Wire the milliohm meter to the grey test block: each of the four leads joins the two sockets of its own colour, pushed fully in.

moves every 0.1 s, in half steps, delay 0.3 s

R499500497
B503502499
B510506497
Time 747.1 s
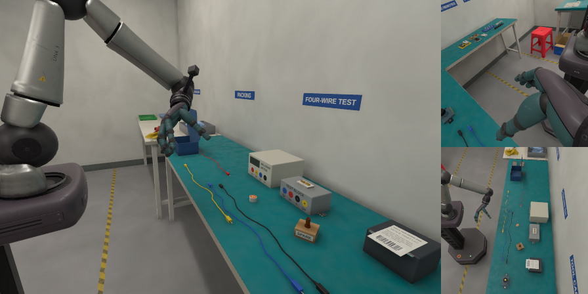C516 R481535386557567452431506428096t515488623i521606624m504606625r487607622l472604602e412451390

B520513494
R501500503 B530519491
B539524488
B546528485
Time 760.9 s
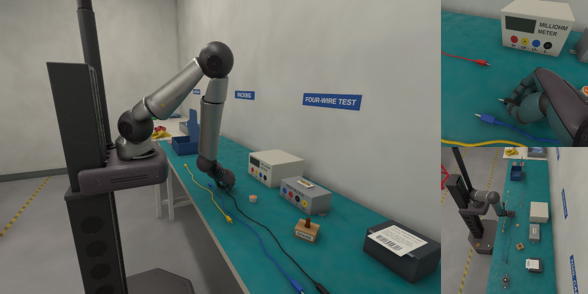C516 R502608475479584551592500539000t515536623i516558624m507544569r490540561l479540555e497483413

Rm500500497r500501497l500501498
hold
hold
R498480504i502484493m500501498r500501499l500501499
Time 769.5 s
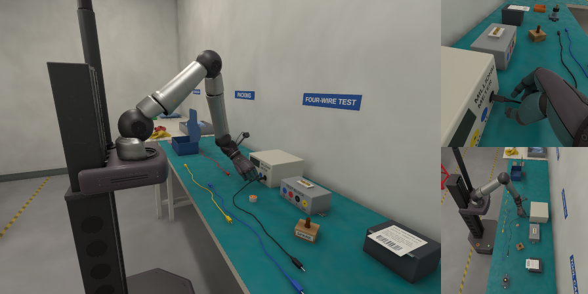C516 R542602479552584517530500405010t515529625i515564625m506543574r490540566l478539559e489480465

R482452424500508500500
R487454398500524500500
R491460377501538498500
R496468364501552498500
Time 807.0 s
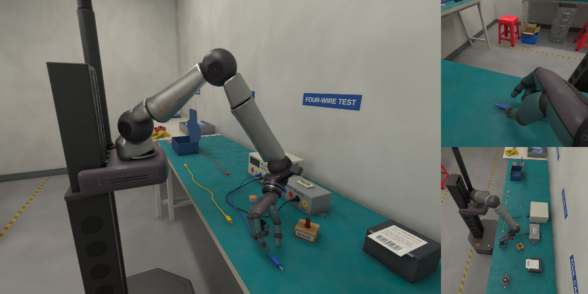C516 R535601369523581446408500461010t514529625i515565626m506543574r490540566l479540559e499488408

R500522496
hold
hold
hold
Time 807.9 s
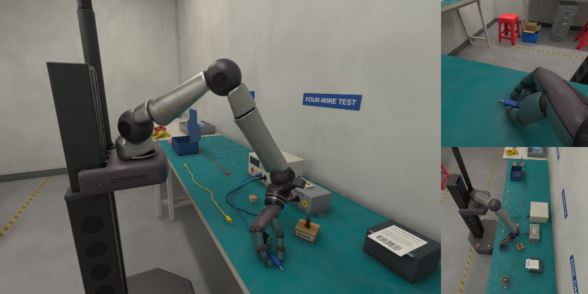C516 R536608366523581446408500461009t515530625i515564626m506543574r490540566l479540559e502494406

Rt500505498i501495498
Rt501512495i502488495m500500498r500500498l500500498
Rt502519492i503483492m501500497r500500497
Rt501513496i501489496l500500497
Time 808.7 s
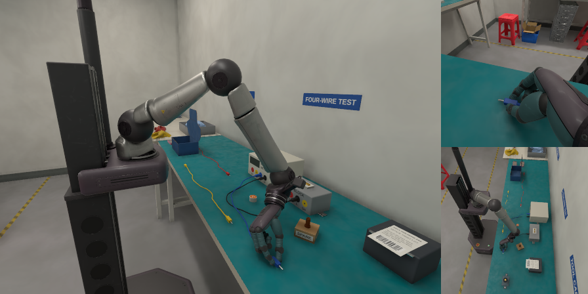C516 R536608366523581446408500461000t515535624i516557625m506544572r490540564l479540557e502494406

hold
Rm500500497r500501497l500500498
hold
R497498501
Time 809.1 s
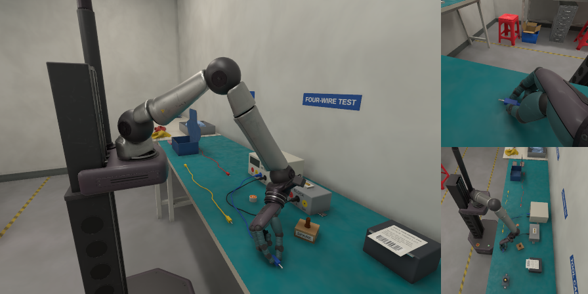C516 R536607366523581446408500461001t515535624i516557625m506544568r490540561l479541555e501493406

R496490507m500500497r499501498l500501498
R494478515
R492464532500494500500
R489456551500480500500m500501499r500502499l500500499
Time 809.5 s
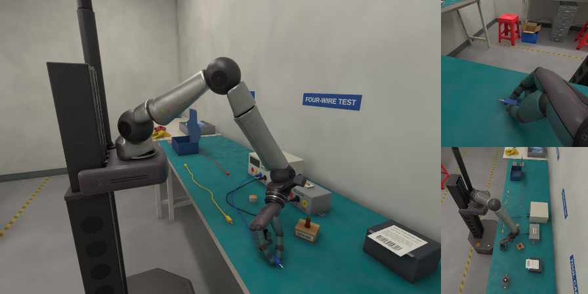C516 R536607366523581446408500461001t515535624i516557625m507544566r490541558l479541553e501493406

R490452569500464500500
R490454586500450500500e468438542
R494462595500442500500
R499470599500436500500
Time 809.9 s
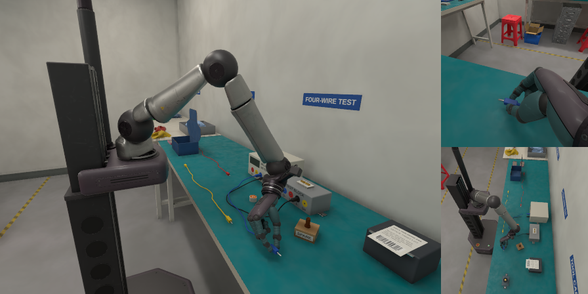C516 R535601372526581448411500455001t515535624i516557625m507545563r490542556l478542551e499488409

R501478598500434500500t502511497i502489496
R505484596499432502500t502510497i502490497
R506488594499430502500
R510492592500430500500t502509497i501491497
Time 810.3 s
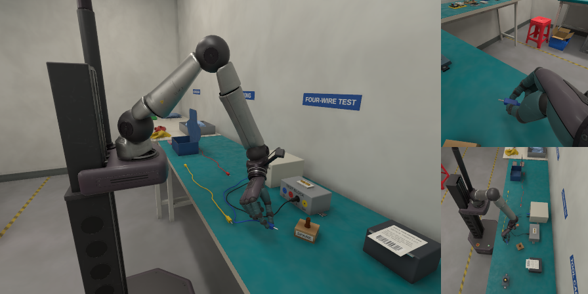C516 R535595388542581460431500428001t515535624i516557625m507545563r490543556l478542551e494478417

R512496591500432500500
R517500591500432500500
R519504595500432500500
R525506597502430501500
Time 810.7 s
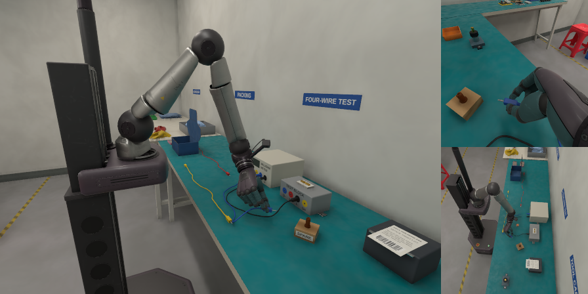C516 R538593405554581479466499406001t515535624i516557626m507545563r490543556l478542551e490472424

R531512603502432501500
R538516607500434500500t502510497i502490496
R545522606500446500500t502512497i502488496e526526514
R551526596t502515496i502486495
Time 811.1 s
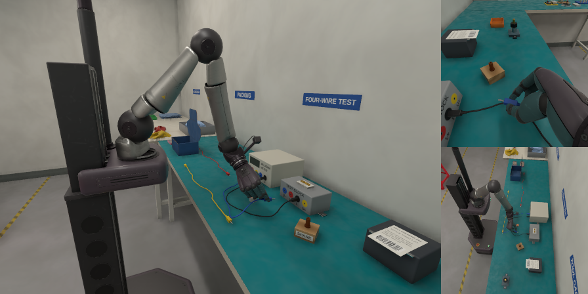C516 R542594423558582503506499400001t515535624i516557626m507545563r490543556l478542551e489470429

R550528577t502517495i502484494
R546526554501496498500t502514496i502486495
R534518534t502508498i502491497
R518510517
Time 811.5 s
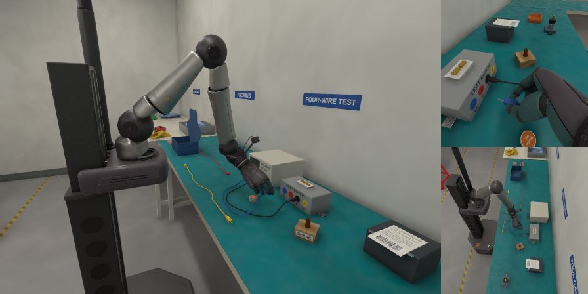C516 R550598441554582518533499406001t515535624i516557626m507545563r490543556l478542551e493474432

Rt502509497
hold
hold
R507496499499502502500
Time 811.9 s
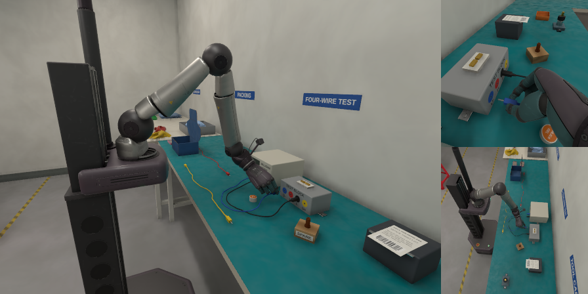C516 R555601447555582519534499406001t515535625i517557626m507545563r490543556l478542551e497479436

R513494500500502504500
R517494502
R516496504
R513498505
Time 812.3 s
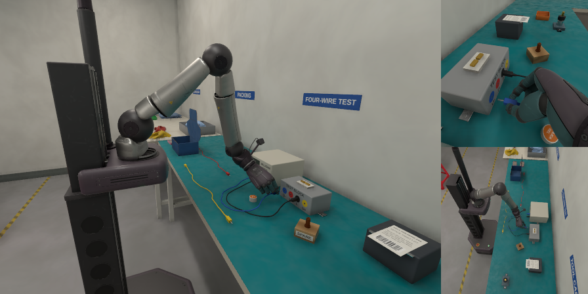C516 R556601447554582519534499406001t515535624i517557626m507545563r490543556l478542551e497479436

R511498506
R509498505498502499500
R507500504500504500500
R507500504500506500500
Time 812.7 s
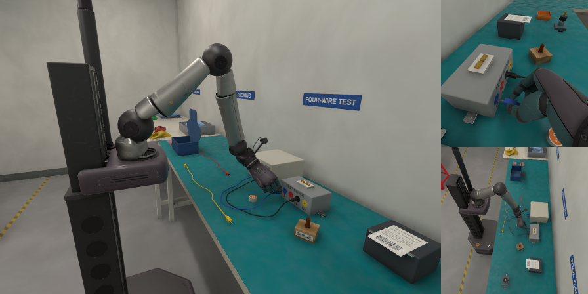C516 R559600448553583519533500406001t515535624i517557626m507545563r490543556l478542551e497479436

R507498504500508500500
R506498506500508500500t503510497i501489496
R508500507500506500500t503512496i501487495
Rt504514496i502485495
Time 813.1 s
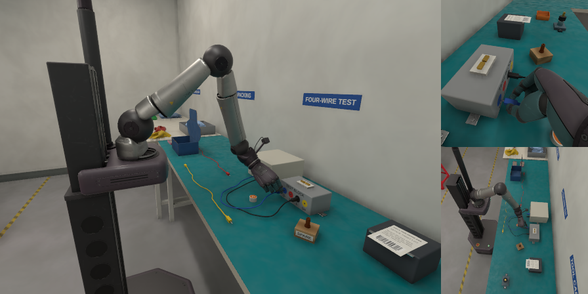C516 R560601448554583517531500405001t515535624i517557626m507545563r490543556l478542551e498480437

R505500503501502498500t505516495i503484494
Rt505517494i503482493
Rt506519493i504479491
hold
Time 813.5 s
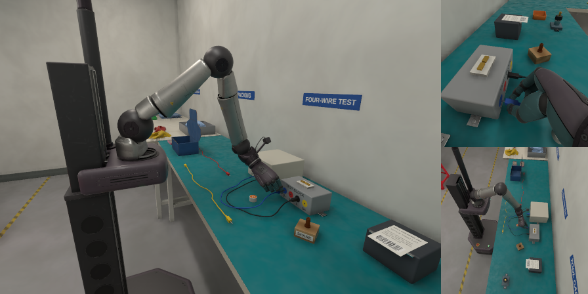C516 R561601449554583515528499404000t514536624i516557626m507545563r490543556l478542551e498481438

R504498502t506518493
R504498505t507528487i506471484l500500501
Rt508536481i508463478
R507498508i508463477
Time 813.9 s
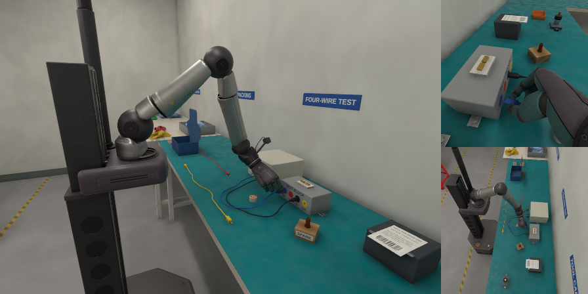C516 R561601449554583515527499404000t514536624i516557626m507545563r490543556l478542551e498481438

R508498511500502500500t509537480
R509498512l501500500
R509498514500502500500
R510498515501502498500
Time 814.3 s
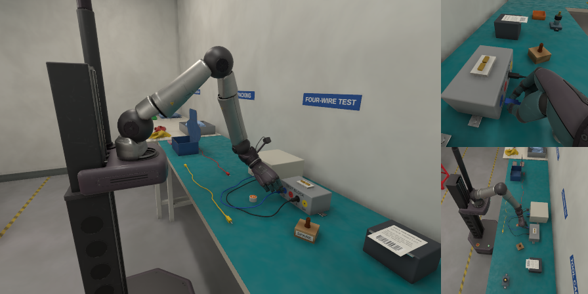C516 R561600449554583515527499404000t514537624i516557625m507545563r490543556l478542551e498481438

R514500517501504498500t509535481
R516500517
R517500518501502498500
R515500519501502498500t512533483i509461477
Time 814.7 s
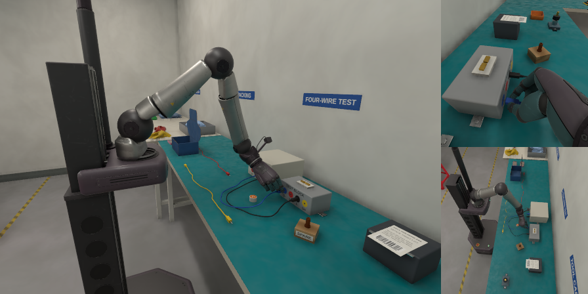C516 R562600450554583513524499403000t513539623i516558626m507545563r490543556l478542551e499482439

R515500519501502498500
R515500519t509533482
hold
R514500517503498499500
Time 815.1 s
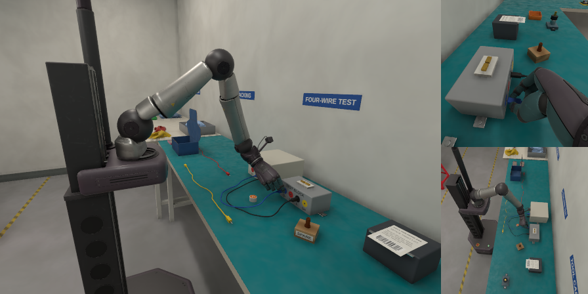C516 R563600451555583511522499402000t510541622i515560626m507545563r490543556l478542551e499483440

hold
hold
Rt511529484i509456476
Rt509522489i507465484
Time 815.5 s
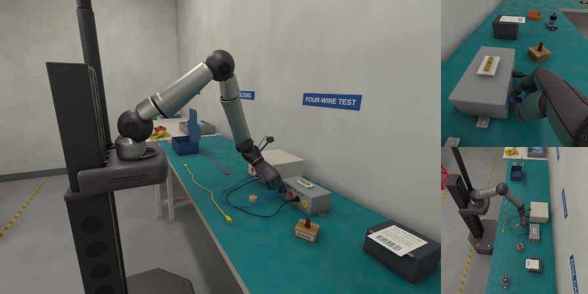C516 R564600452555583510520499402000t509544621i515563626m507545563r490543556l478542551e500483441

R503500511t503508497i502487497
R500500509t500499500i500501500
R498500508t500497500i500503499
R495500504t501494500i500503499
R493494501t503489502m500498503r500498503l500499501
R488486496t504489503i500498499m500500506r500497504l501498505
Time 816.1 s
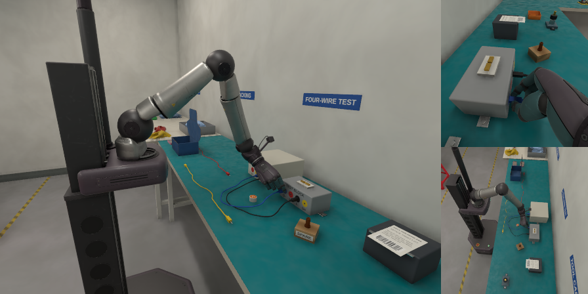C516 R564600452555583511520499402000t508544621i515565627m507545563r490543556l478542551e499483441

R480474491t505492503i501495499m500500506r500498506l500499504
R467462485500502500500t504495502i501494498m500500505r500499504l500499503
R445454475500514500500m500500502l500500502
R426452465500528500500m500500502r500500502
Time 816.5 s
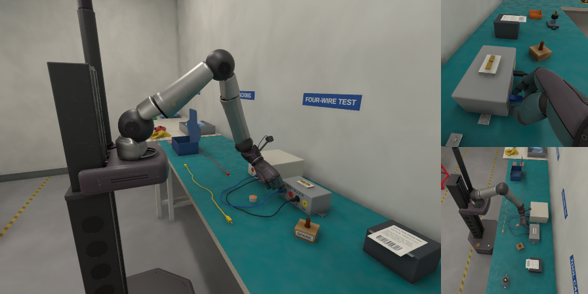C516 R563600453555582512521499402007t511535622i515570626m507544566r490541558l478541553e499482441

R411458459500546500500i499499501m500500502r500500502l500500502
R402466454499558502500r500500502
R400476453499568502500m499500502r500500502l500500502
R402482454501572503500m499500502r500500502
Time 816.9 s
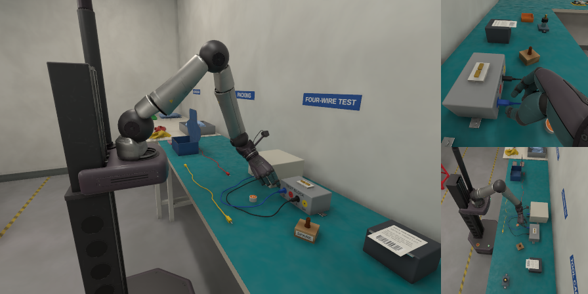C516 R556593449556582508515500401010t515530624i516564624m507544570r490540562l478540556e493475439

R407490454501574503500
R409494453501574503500m500500502
R411500454500574500500l501499501
R412506453500574500500
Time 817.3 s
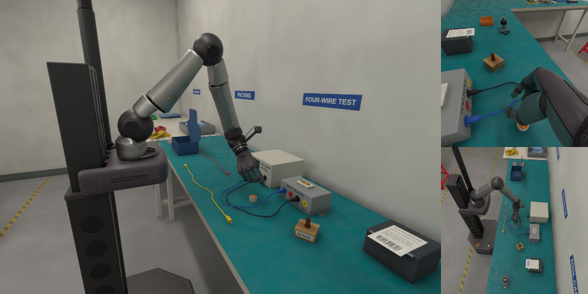C516 R539588441555583488479500402009t515530624i515564626m506544572r490540565l478540558e489471440

R411512450500574500500
R410518447501572503500e515514465
R417526448501566503500
R426536451501556503500
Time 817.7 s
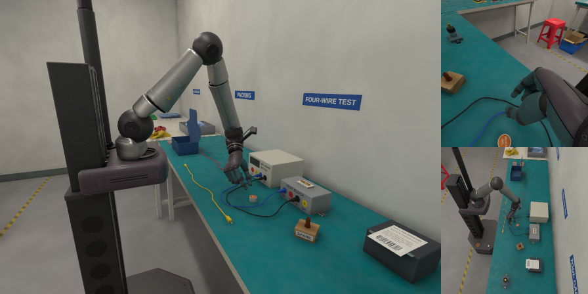C516 R524588432545583467440500420009t515530624i515564626m506544574r490540566l479539560e489471438

R446542457500540500500
R463542467500526500500
R479530480500514500500
R491516491
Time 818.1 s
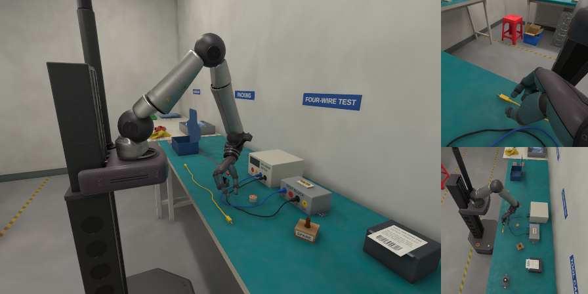C516 R509592423528583453414500449009t515530624i515564626m506544574r490540566l479539560e492473433

hold
hold
hold
R504508488500502500500
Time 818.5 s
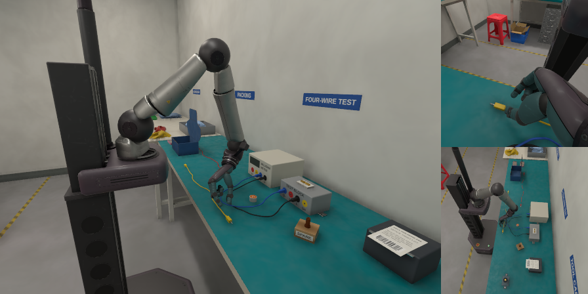C516 R504598419522583449409500459009t515530624i515564626m506544574r490540566l479539560e495477431

R508518477
R512528470
R512534470501502498500
R510534478
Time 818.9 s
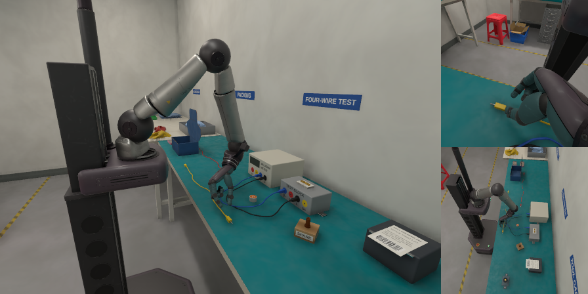C516 R505599418522583449408500460009t515530624i515564626m506544574r490540566l479539560e495477430

R504534484
R503528490
R501522494
R499512497
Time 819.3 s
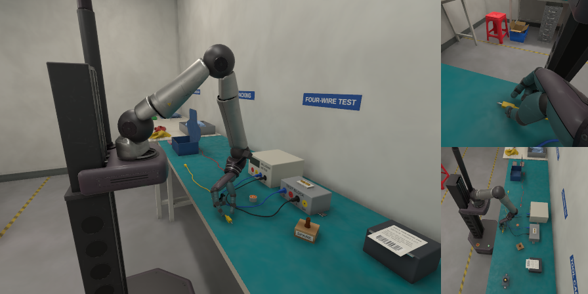C516 R507604413522583449408500461009t515530624i515564626m506544574r490540566l479539560e498481428

R498506499
hold
Rt500505500i501494500
hold
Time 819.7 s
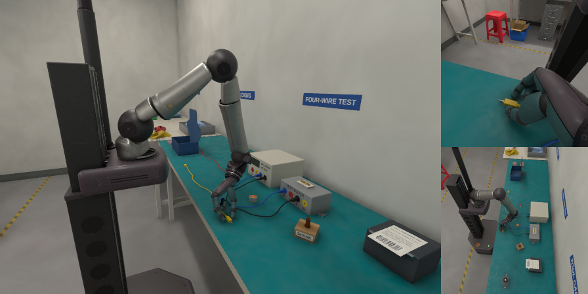C516 R507608412522583449408500461009t515530624i515564626m506544574r490540566l479539560e501485428

Rt500505500i501493500
Rt500505500i501494500
Rt500501500
Rt500508497i501492497m500500499r500500499l500500499
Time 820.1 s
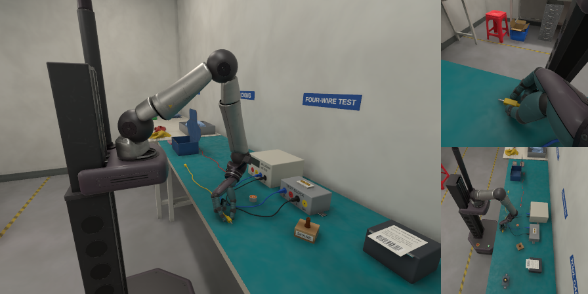C516 R507608412522583449408500461004t515533625i516559626m506544574r490540566l479539560e501485428

Rt501516494i502485493m500500497r500500497l500500497
Ri502486494l501500497
Rt501510497i501492497m500500497r500500497
R498494499m500500497r500500497l501501497
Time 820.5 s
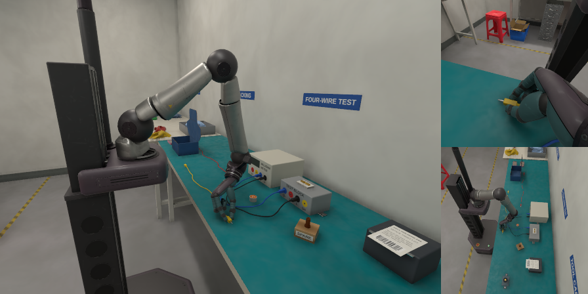C516 R507608412522583449408500461002t515534625i516556626m506544574r490540565l479539559e501485428

R498488499m500500497
Rm500500497r500500497
Rm500500497r500500497l500500498
hold
